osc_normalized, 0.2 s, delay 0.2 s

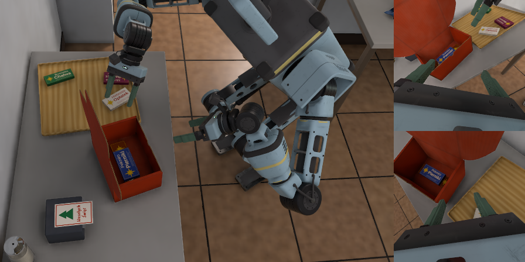R 619 -69 123, 50 36 -79, 60 -80 1, 67. L 503 152 151, 64 -52 -57, -77 -48 -42, 110. Base. Camera 958 743 1221, -37 -44 -82, -85 51 11

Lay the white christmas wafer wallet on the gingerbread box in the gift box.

[-0.128, -0.168, -0.079, 0.001, -0.005, -0.220, -0.22, 0.000, 0.000, 0.000, 0.000, 0.000, 0.000, -1.00, 0.000, 0.000, 0.000]
